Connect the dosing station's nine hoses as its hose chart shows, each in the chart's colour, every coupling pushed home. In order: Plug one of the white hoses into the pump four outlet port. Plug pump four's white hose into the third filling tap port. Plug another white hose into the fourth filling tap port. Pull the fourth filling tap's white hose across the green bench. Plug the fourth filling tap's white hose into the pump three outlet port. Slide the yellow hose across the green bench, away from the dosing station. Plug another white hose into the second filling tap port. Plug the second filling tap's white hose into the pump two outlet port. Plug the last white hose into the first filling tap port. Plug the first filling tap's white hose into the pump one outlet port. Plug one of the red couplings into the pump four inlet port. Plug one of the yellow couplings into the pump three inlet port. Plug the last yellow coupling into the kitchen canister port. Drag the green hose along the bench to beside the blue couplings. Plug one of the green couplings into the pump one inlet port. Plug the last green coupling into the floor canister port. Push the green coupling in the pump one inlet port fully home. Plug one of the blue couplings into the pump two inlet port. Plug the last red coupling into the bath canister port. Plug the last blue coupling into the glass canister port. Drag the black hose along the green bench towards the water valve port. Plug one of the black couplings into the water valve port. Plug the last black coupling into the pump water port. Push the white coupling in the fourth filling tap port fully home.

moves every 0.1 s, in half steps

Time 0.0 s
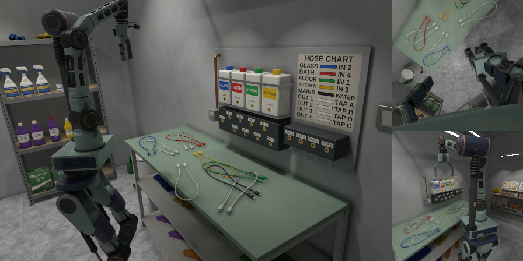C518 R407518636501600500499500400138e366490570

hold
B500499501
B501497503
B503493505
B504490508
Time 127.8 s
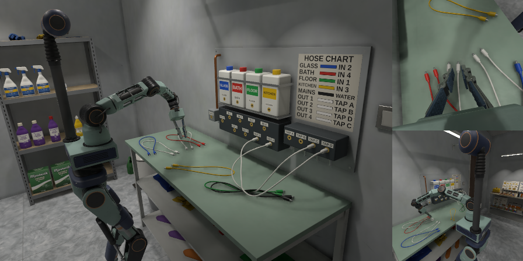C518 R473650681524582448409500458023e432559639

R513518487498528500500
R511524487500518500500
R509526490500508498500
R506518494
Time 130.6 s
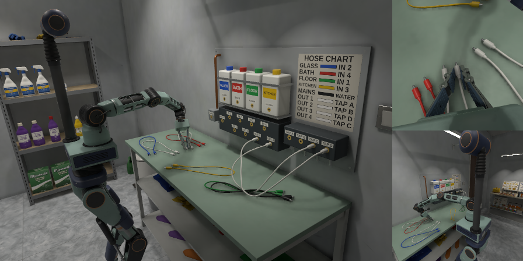C518 R476668676516581444403501474016e433575642

R500516498502500502492
R500516498500500502492
hold
hold
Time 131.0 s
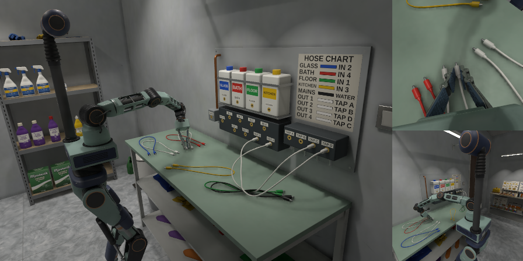C518 R476668676515582444403500475015e433575642

hold
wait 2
R502490496
R507464488e515464477
R522444467500498500500e526446461
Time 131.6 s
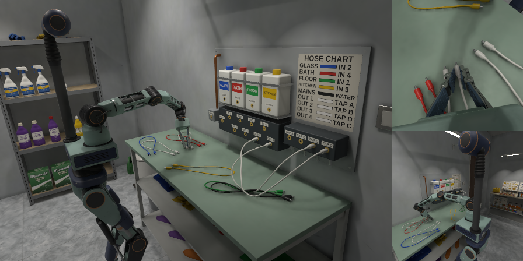C518 R477664675515582444403500474015e434571640

R537444446500496500500e531440448
R547454434500494500500e533442440
R552462427500494500500
R554466425500492502500
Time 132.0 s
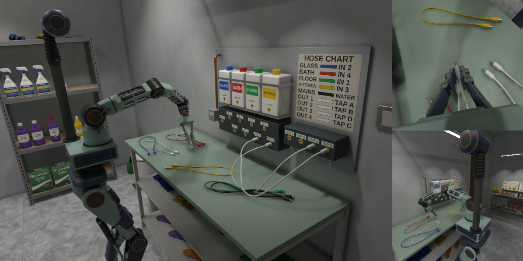C518 R487654661518582446405501470015e441558627

R554468423500492502500
R552464423500492500500
R548458427500490500500e511452435
R543448432498486500500e505448436
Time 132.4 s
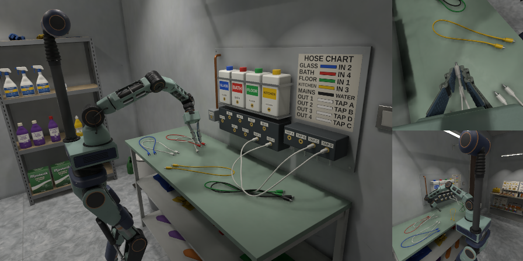C518 R498646644521582447407500463015e445547614

R537440434498482500500e495440438
R529432436500480500500e485430435
R519428435500476500500e476424429
R511426435500472500500e466420426
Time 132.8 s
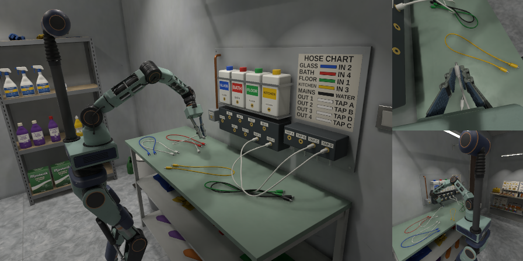C518 R504631630530582451414500449015e442532599

R505428438498470500500e456420426
R497428440498468500500e446422429
R491430444500468500500
R490432450500468500500
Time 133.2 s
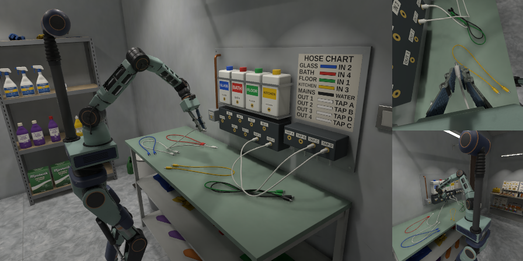C518 R504616616541582460430501429015e430514583

R488436457500468502500
R486444463498470502500
R484450467498474500500
R487458475500480500500e439466473
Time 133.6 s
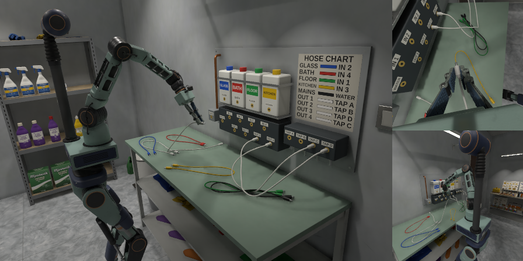C518 R501603608549582470448500415015e413502574

R489468483500484502500e453478478
R496484490
R498496496500498500500
hold
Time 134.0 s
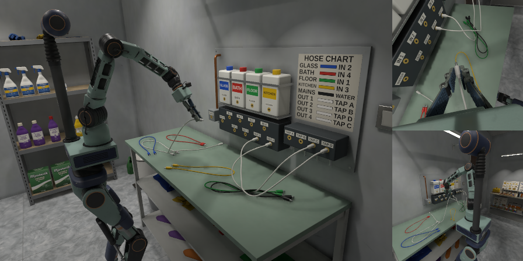C518 R499599605551582474454500411015e406499572

hold
hold
hold
hold
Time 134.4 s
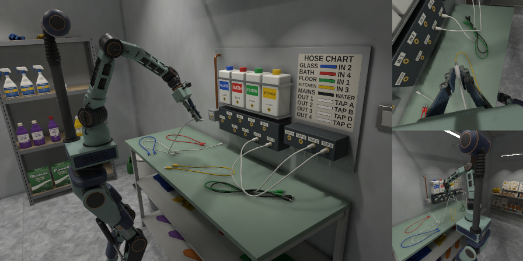C518 R499599605551582474454500411015e406499572

B500498500
B500494500
B500490500
B500486500
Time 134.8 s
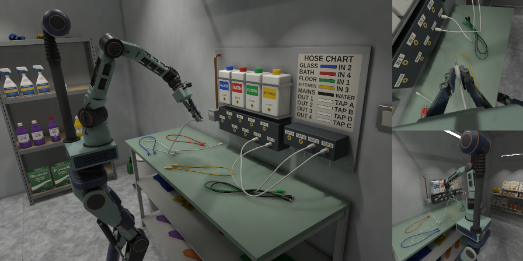C518 R500599603551582474454500411015e407499570

B500482500
B500478500
B500475500
B500472501
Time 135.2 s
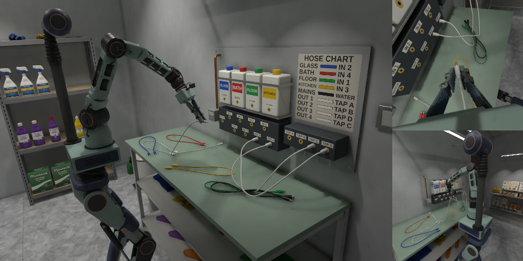C518 R505599595551582474454500411015e412499562

B500470501
B500467500
B500465500
B500464500
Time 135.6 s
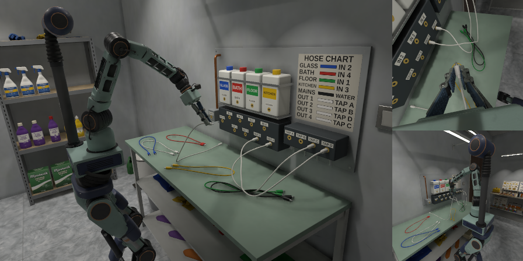C518 R512599583551582474454500411015e420499550

B500463500
B500462500
B500463501
B500463501
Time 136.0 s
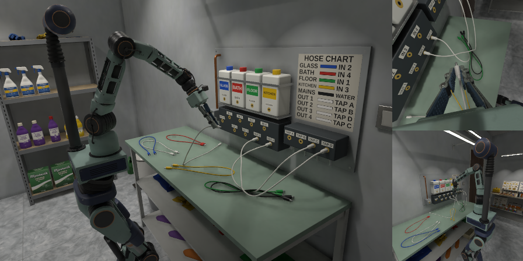C518 R520599571551582474454500411015e428499536

B500464500
B500465500
B500467500
B500468500
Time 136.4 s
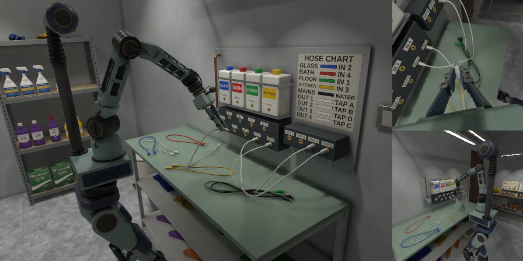C518 R528599558551582474455500411015e436499522

B500471500
B500474501
B500478501
B500481500
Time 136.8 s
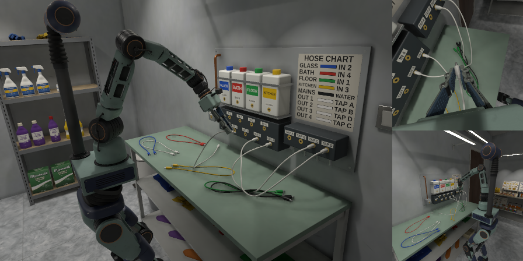C518 R535599547551582474455500411015e442499513

B500485500
B500489500
B500493500
hold
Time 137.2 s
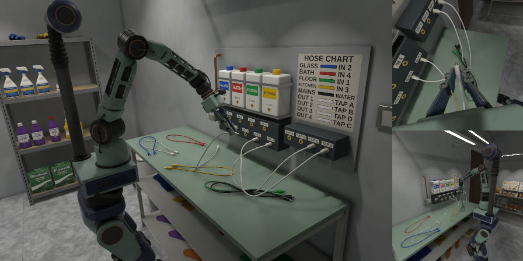C518 R538599542551582474455500411015e445499508

hold
hold
R522496499500498500500
R544490496500494500500
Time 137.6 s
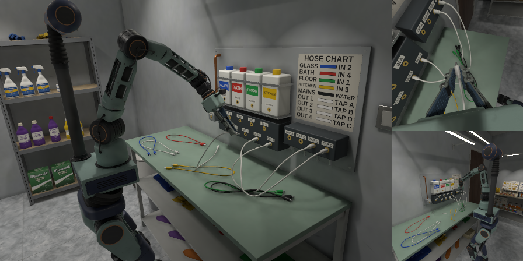C518 R539598542552582474455500411015e446500508

R548486496500486500500
R542482496500476500500
R543484486500470500500
R553494475502468500500
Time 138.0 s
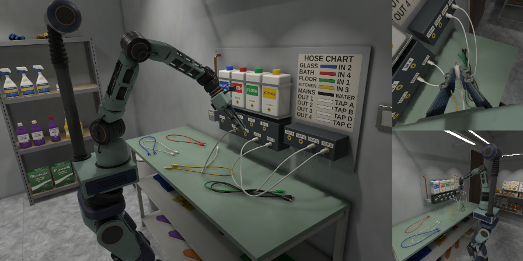C518 R548595541554582481467500406015e448501503

R559502469502466500500e517520445
R558504467502466500500e523528441
R559506469500466500500e527534441
R559506473500466498500e531542438
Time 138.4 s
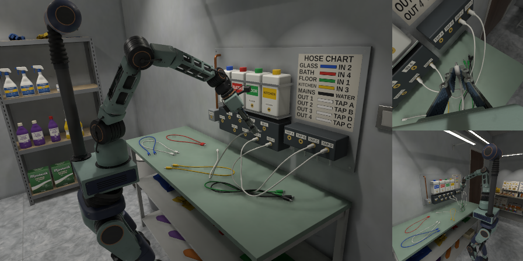C518 R562596533556583497495500400015e454507491

R559506473500466498500
R559508471500466500500
R559510473500466500500
R561510475500466498500
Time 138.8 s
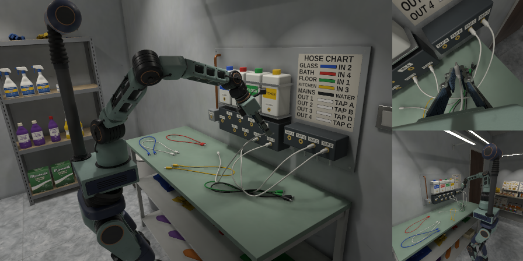C518 R573598528555583510518500402015e462520478

R561512477500466498500
R559514477500466500500
R555516481500468500500
R549518486500474498500
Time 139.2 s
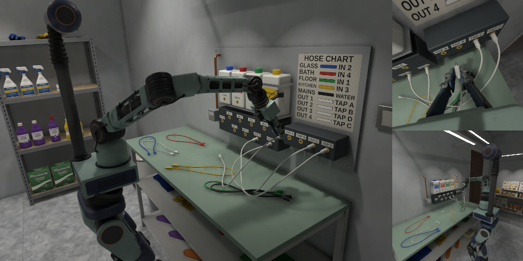C518 R588601523549584525545501411015e472537472

R548522490500484498500
R546524494500494498500
R538526498
R528524501e521530515
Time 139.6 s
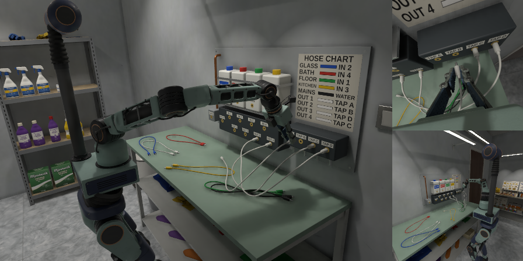C518 R597607521547583529552501414015e480548475

R516514501
hold
hold
hold
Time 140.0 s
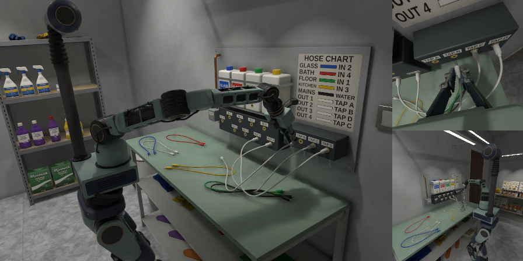C518 R599608521548583529551500414015e482550476

hold
hold
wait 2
R512502507500498500500
R523504515498498500500
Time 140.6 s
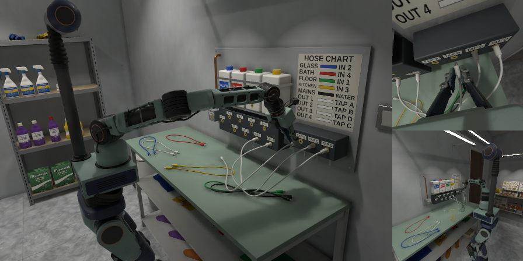C518 R601608522548583529552500415015e482551477

R523506515
R517502511
R512498507500500498500
R514498509
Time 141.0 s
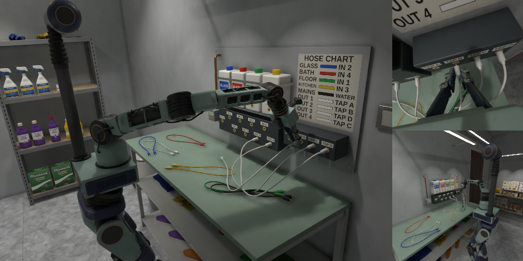C518 R604609525547583528552499415015e486553483

R519500511
R525500513
R523500511
R523500513
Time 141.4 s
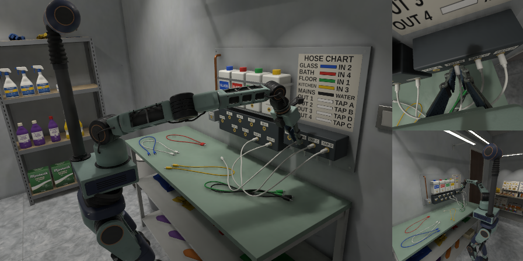C518 R606609525546584528553500415015e488555488

R523502511504502492500
R518502509505502490500
R518502509505500490500
R518500509505500490500
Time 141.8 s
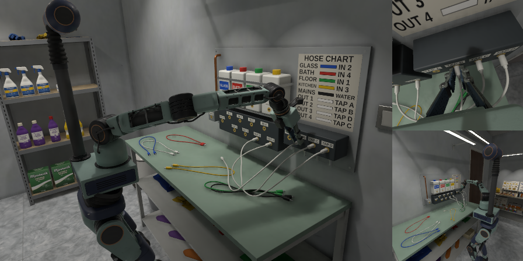C518 R607609526549582529552500415015e488555486

R521500511504500494500
R518500509500500498500
R508498504498502500500
R496498496498502500500
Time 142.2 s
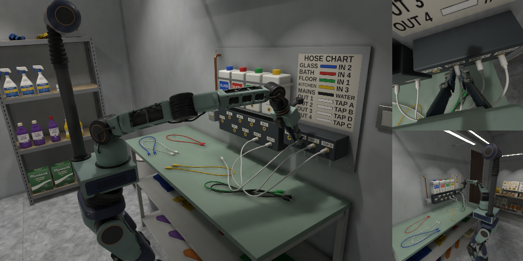C518 R607609526548583529552499415015e488555487

R494500496
hold
hold
R496498496500500502510
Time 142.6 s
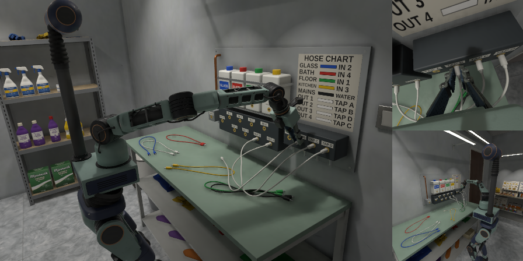C518 R607609526548583528552499415015e487554485

R496498496500500502508
hold
hold
R496500502
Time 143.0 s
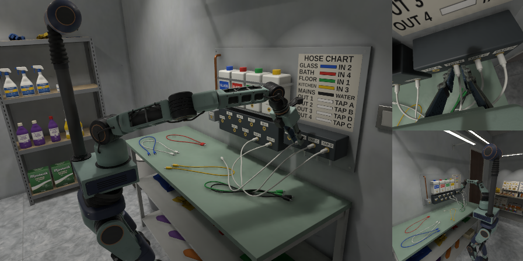C518 R606609525548583528552500415023e487554485

R478484507
R457470514500498500500
R442470535500490500500e470466463
R435482557500480502500
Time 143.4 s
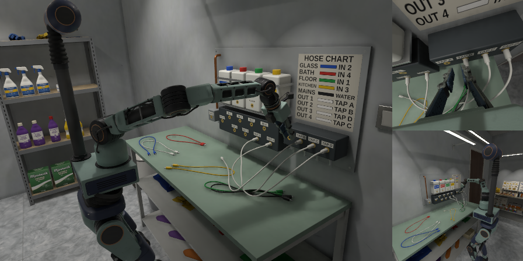C518 R596604531547583531556499417023e482547479

R433496571500474502500
R432500580500470502500
R432506582500470502500e496498492
R434512583500470502500
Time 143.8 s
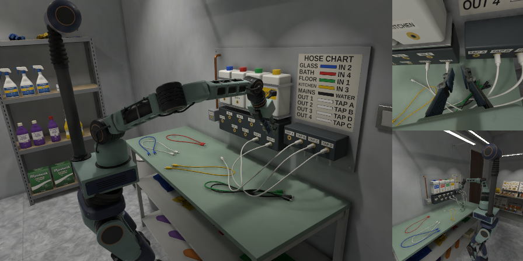C518 R581604548538584539572499431023e479544476

R436518583498468504500
R438518585498468502500
R438522585500470502500e513514511
R440524583500470502500e517520515
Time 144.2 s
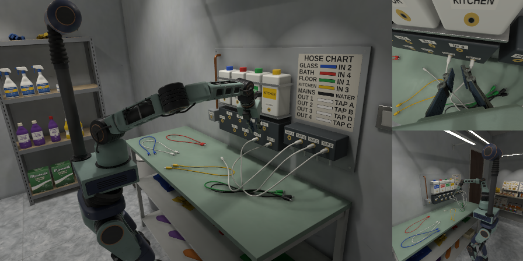C518 R568609567527584546586500449023e480545478

R442526583500470502500e519520521
R442528585498470502500e521520529
R442532585498470502500
R446536583500470500500
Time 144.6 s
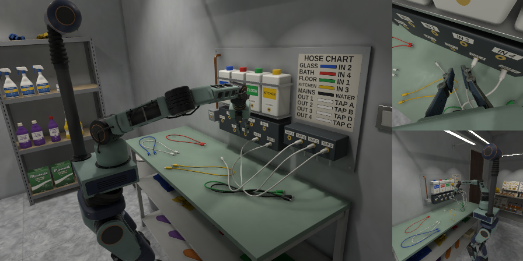C518 R555615586515585550595500470023e485549485

R446540583500470500500
R446542581500470500500e526534543
R448546579498470500500e526538549
R450552577498470500500e525540553
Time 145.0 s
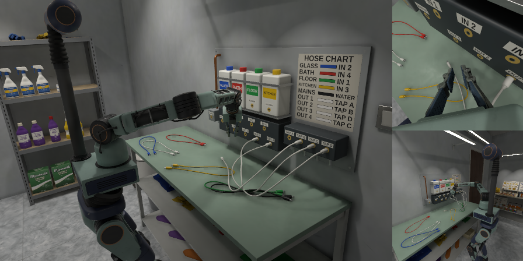C518 R545624601505586551599500490023e490556494

R454558572500472500500
R457564566500472500500
R465570558500472500500
R472576547498474500500
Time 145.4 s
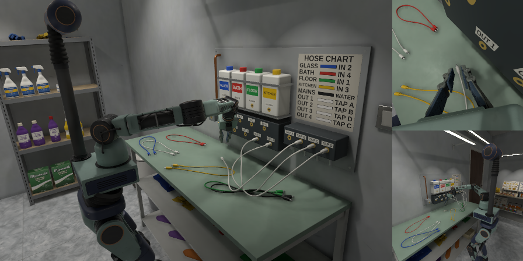C518 R536638616494586550599500512023e495565506

R482572531498478500500e510556542
R489564517500482498500
R496552506500488498500
R500540502
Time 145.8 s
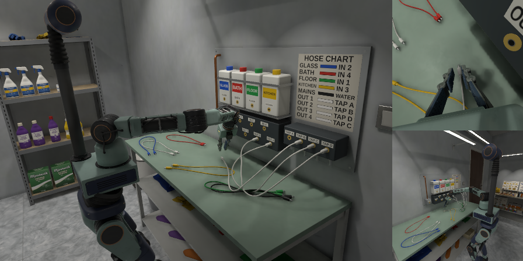C518 R533653621487587548596500527023e496576514

R500524500
hold
R500500498
hold
R500502500
